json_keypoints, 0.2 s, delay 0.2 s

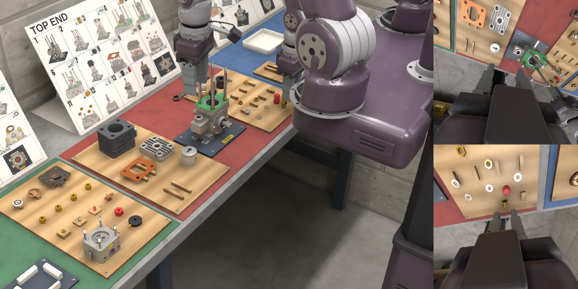R 334 -216 923, 0 0 -100, -1 -100 0, 24. L 422 93 1070, 0 -1 -100, 21 -98 1, 49. Base. Camera -291 1036 1771, 46 -66 -59, -82 -58 2
{"right": {"points": [333.8, -215.6, 1043.0, 334.4, -193.9, 922.9, 334.0, -237.6, 923.0]}, "left": {"points": [422.0, 94.0, 1189.9, 429.3, 59.1, 1070.2, 414.7, 126.8, 1069.7]}, "base": [0.0, 0.0, 0.000]}

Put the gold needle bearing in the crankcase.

{"right": {"points": [334.1, -215.9, 1042.8, 334.6, -194.1, 922.8, 334.3, -237.8, 922.9]}, "left": {"points": [416.5, 120.1, 1136.9, 395.2, 92.1, 1017.1, 437.7, 146.9, 1016.8]}, "base": [-0.1, 0.1, 0.000]}
